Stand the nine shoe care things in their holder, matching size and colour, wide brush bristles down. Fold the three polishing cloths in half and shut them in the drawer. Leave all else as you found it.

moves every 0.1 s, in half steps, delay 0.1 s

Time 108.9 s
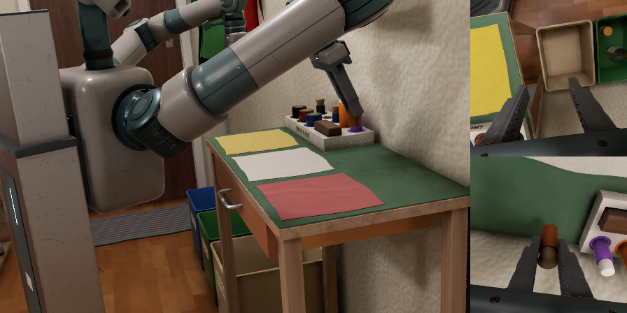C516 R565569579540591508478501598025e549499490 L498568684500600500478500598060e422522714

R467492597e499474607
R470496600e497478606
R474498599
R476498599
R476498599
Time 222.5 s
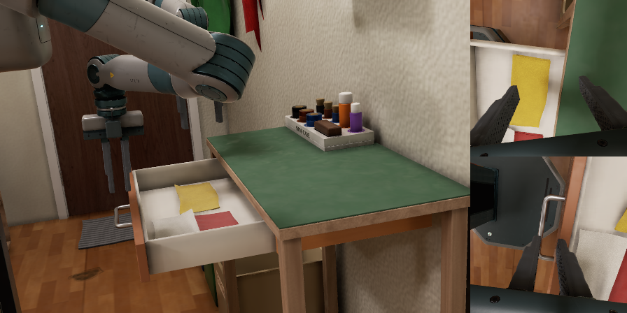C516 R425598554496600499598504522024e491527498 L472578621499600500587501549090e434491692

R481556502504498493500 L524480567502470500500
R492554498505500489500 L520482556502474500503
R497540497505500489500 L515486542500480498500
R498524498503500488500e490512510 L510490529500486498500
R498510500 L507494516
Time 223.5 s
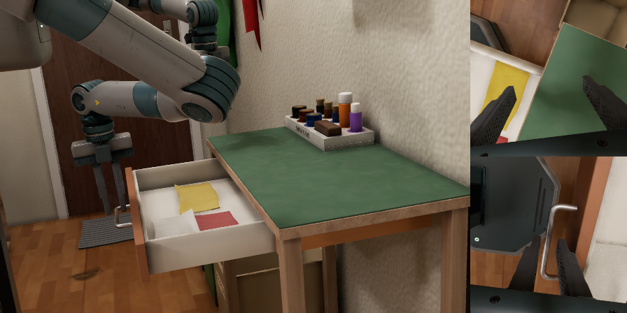C516 R422611555505600501597495522024e484536502 L478574636500600500574500568100e425487699

hold
R499500496
R499500494 L499496496
hold
hold
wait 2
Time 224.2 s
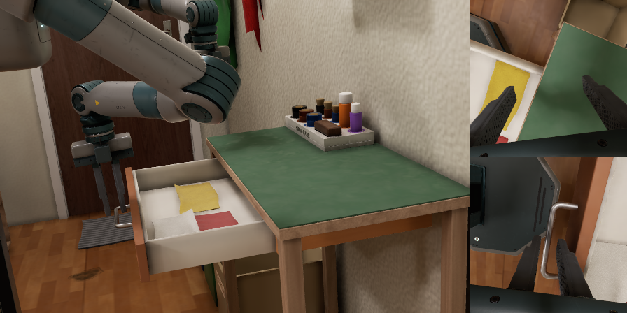C516 R422611554505600501597495522024e484536501 L478574635500600500574500568100e425487699

R500508498503500497500
R500518500504500493500
R500524498502500490500
R500524500502500490500
R500524500502500492500
R500522500504500493500
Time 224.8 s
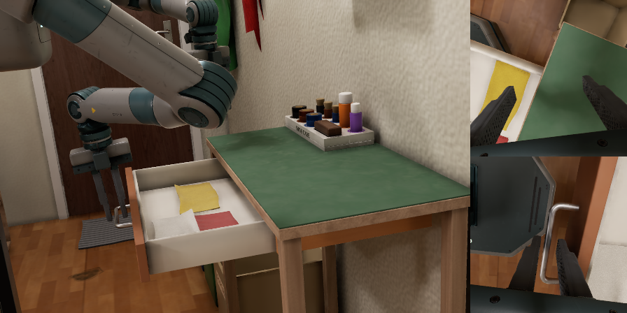C516 R423615554510599502597490522024e482539502 L478574635500600500574500568100e425487699

hold
R500506498
R500500498500500498500
hold
hold
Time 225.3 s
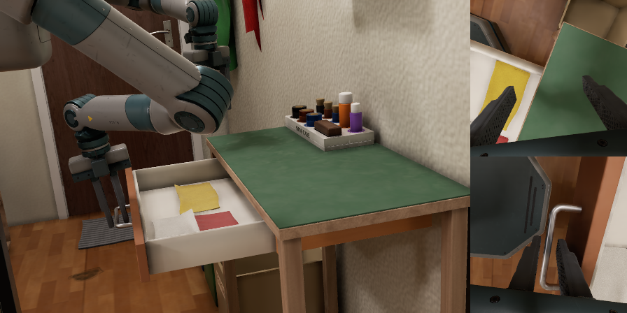C516 R423618555513599503597486522024e480541502 L478574635500600500574500568100e425487699

R498500500500500500476
hold
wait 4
R500498500
R504498501
R510500502
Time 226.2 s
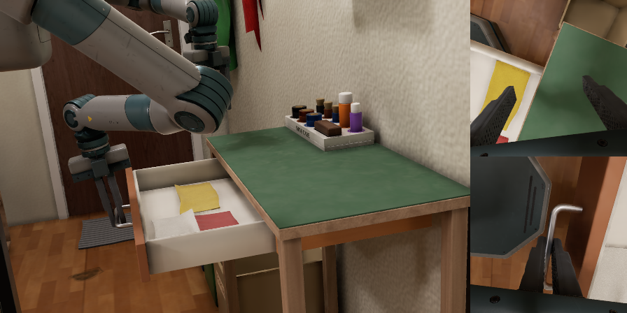C516 R423618555514599503596486522010e480541502 L478574635500600500574500568100e425487699

R518500504 L498498498
R527500506
R535498508
R543500510
R551500511
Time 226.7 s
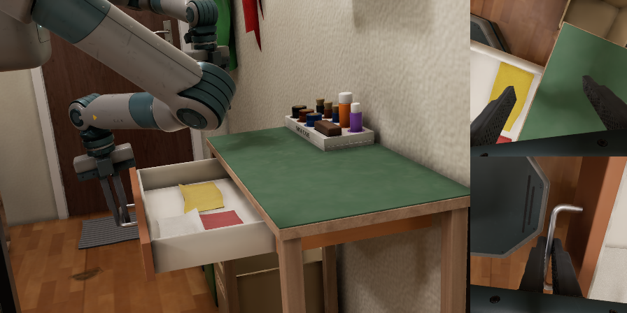C516 R426618555513599503596487523010e482539501 L478574635500600500574500568100e425487699

R559500513
R564500515
R570500516
R572500516
R574500517
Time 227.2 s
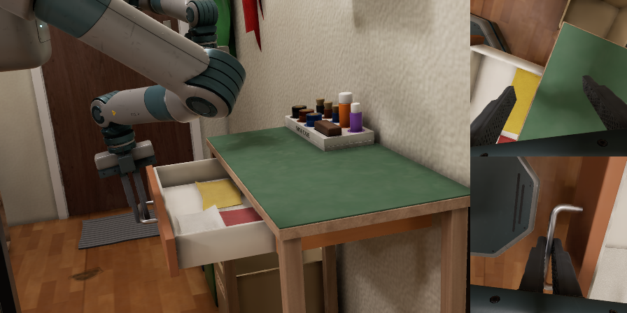C516 R438618558512599503597487523010e487532498 L478574635500600500574500568100e425487699

R574500517
R574500517
R574500517
R574500517
R570500516
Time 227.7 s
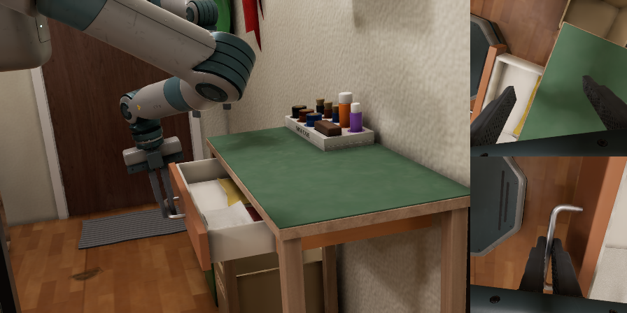C516 R453618561512599503597487523010e492526494 L478574635500600500574500568100e425487699

R568500515
R564500515
R560500514
R555500510
R551500509
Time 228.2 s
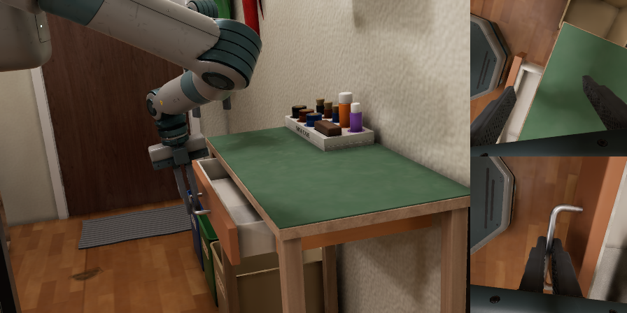C516 R467618565512599503597487523010e495521492 L478574635500600500574500568100e425487699

R545500508
R539500507 L498498498
R536500506
R530500505
R526500504
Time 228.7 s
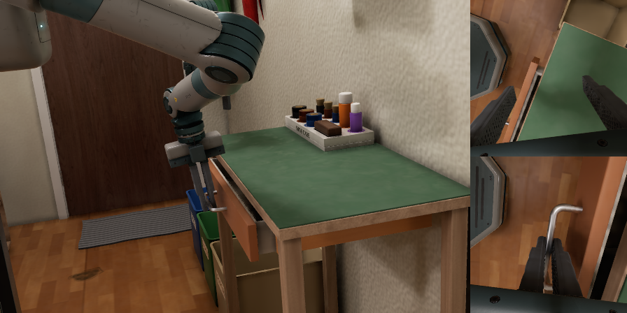C516 R476618566513599503597487523010e496518492 L478574635500600500574500568100e425487699

R518500502
hold
hold
R506500499
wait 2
R506500499
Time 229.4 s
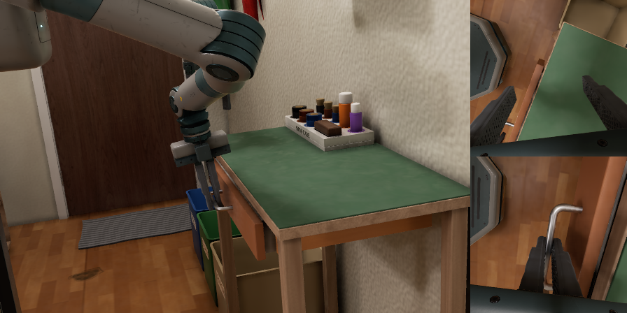C516 R479618567513599503597487523010e496517492 L478574635500600500574500568100e425487699

R510500500
R512500501
R514500501
R512500501
R512500501
R512500501
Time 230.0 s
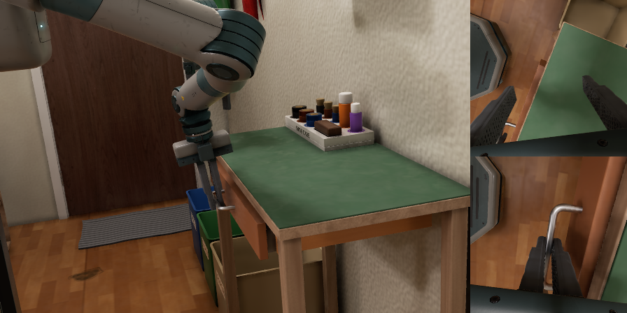C516 R480618567513599503597487523010e496517492 L478574635500600500574500568100e425487699

R514500501
R514500501
R512500501
R512500501
R512500501
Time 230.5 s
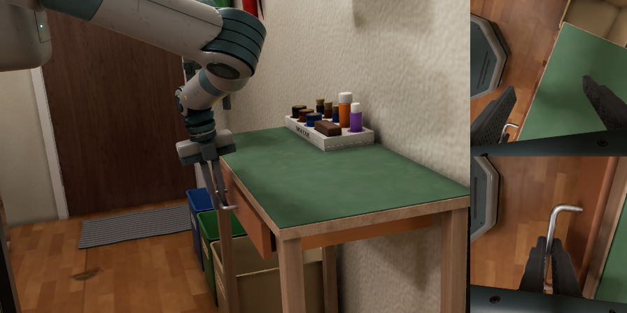C516 R482618568513599503597487523010e497517492 L478574635500600500574500568100e425487699

R514500501
R512500501
R512500501
R512500501
R512500501
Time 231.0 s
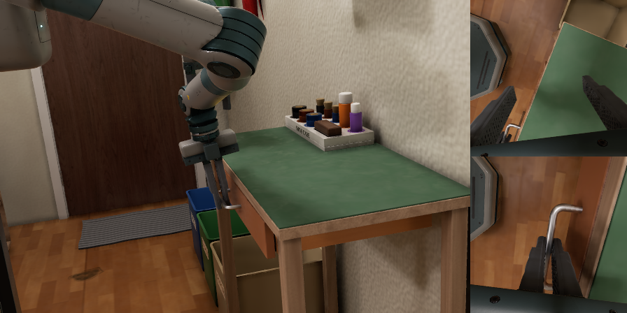C516 R483618568513599503597487523010e497516492 L478574635500600500574500568100e425487699

R512500501
R512500501
hold
hold
R510500500500502498512
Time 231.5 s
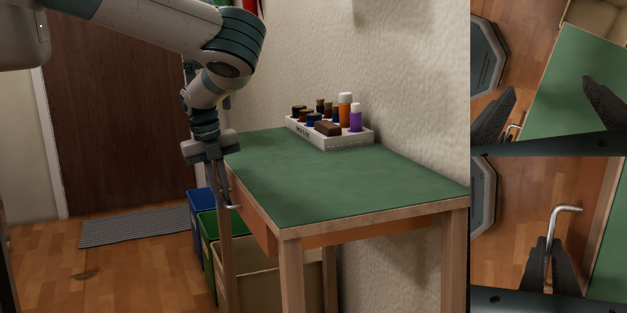C516 R484618568513599503597487523010e497516492 L478574635500600500574500568100e425487699

R506500499
hold
hold
hold
hold
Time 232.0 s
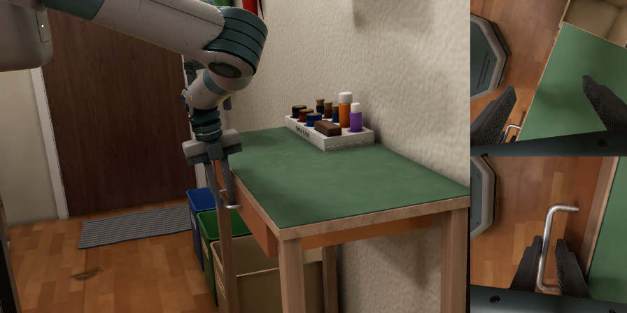C516 R485618569513599503597486522022e497516492 L478574635500600500574500568100e425487699

hold
hold
hold
R497482497 L496498499
R495466497 L494498501500498500504
R493442496 L489496504
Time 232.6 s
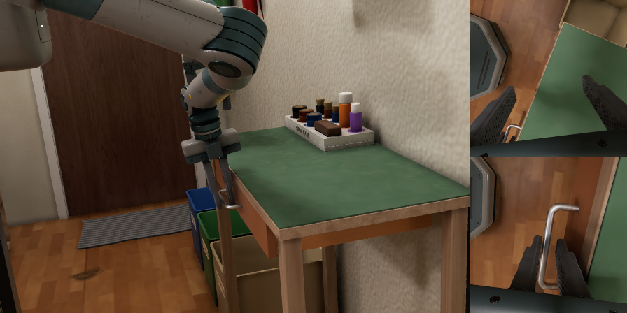C516 R485616568513599503597486522022e497516492 L478574635500600500574500568100e425487699

R489426495 L487496505500500500505
R487414495e521446497 L484496507
R487410493500500500505 L484496507
R489412485500500502500 L484496507
R492420474499500504516 L484496507500500500505
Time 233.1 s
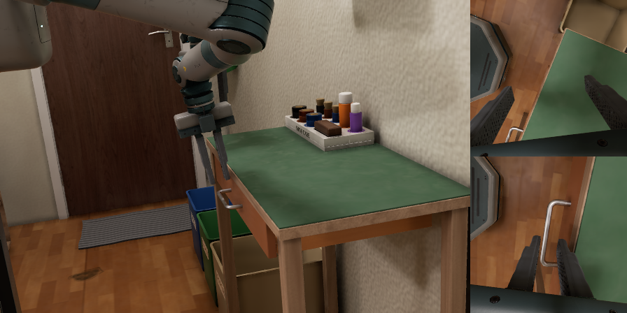C516 R483599568514599504597486522027e501506491 L475573637500600500574500568106e422487700

R496434452498500508500 L484496507
R499446430496500509514 L484494507
R502454416495500511500 L484494507
R503456413497500514515 L484494507502498500505
R503460413497500514500 L482496506
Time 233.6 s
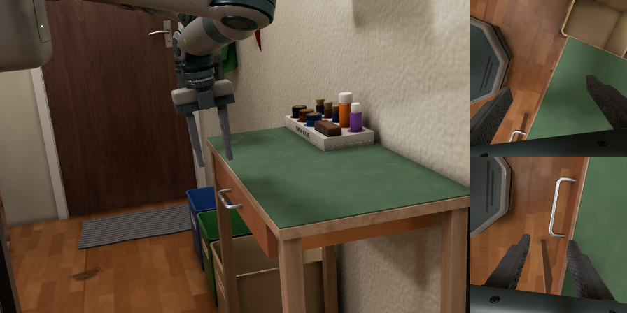C516 R482585555507600502597492522067e503496479 L472573639500600500573500568116e419486702

R505462413497498514511e493454412 L482496506
R512468412496488509500e489458413 L484496507
R516472411497478503512e485456413 L484496507500500500505
R519478408498470502500 L484496507
R523480409500468500511 L482496506
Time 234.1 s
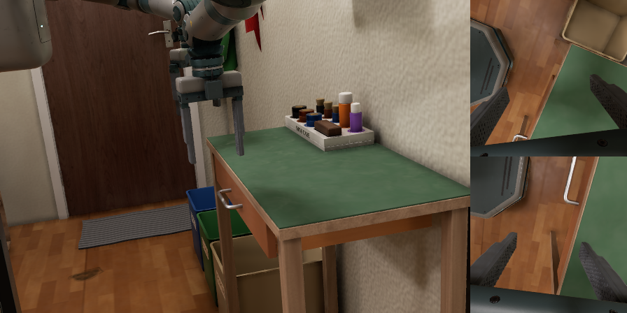C516 R484578535500600500595500531093e501487458 L468572641500600500573500568121e415486704

R523482409500468500500 L484496507
R525484407500468500512 L484496507500500500505
R523484409498468500500 L484496509
R522484411498468500509e457470417 L484496509
R521484417500470500500e457472429 L484496507
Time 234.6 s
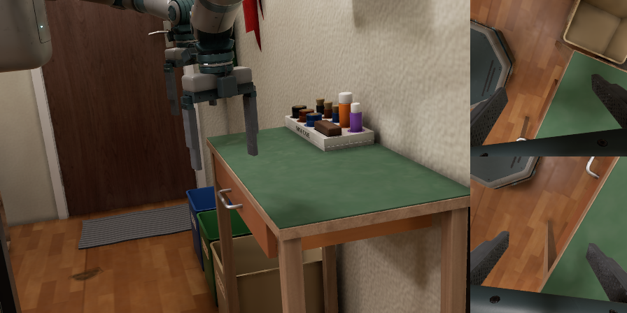C516 R490574514500600500584499554125e493480436 L465572643500600500573500569126e411485705

R519486426500474500503e459474435 L487496505
R515488444500480500500 L489496504
R509492461498486500500 L493498505
R504494480498492500500
hold
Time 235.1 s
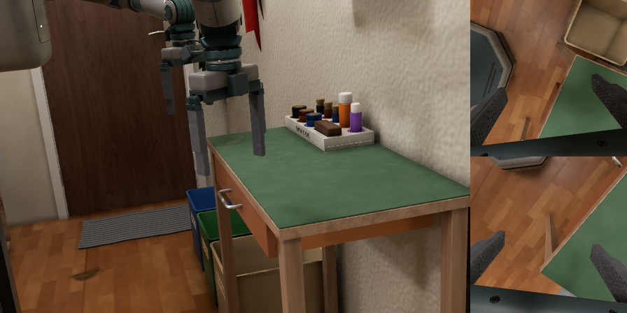C516 R493572501500600500574500568128e484475422 L463571645500600500573500568126e408485706

R498498498
hold
hold
hold
hold
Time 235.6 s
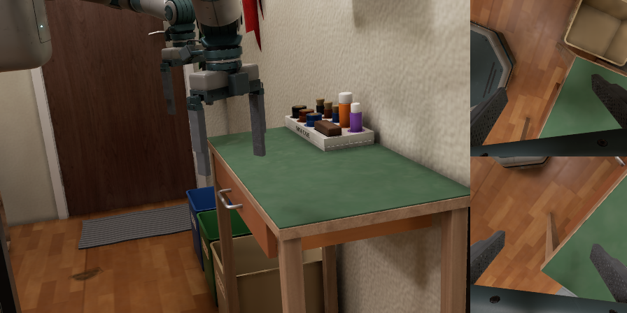C516 R493572500500600500573500568128e483474422 L463572645500600500573500568126e408485706

hold
hold
hold
hold
hold
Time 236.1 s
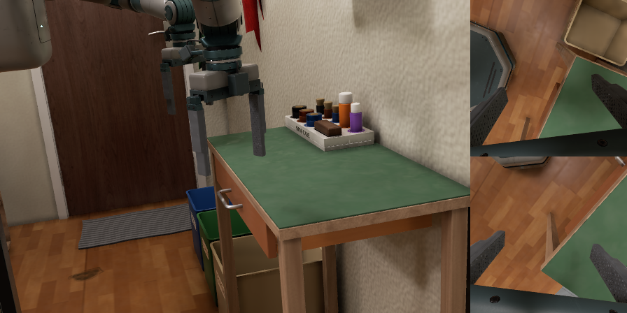C516 R493572500500600500573500568128e483474422 L463572645500600500573500568126e408485706

done
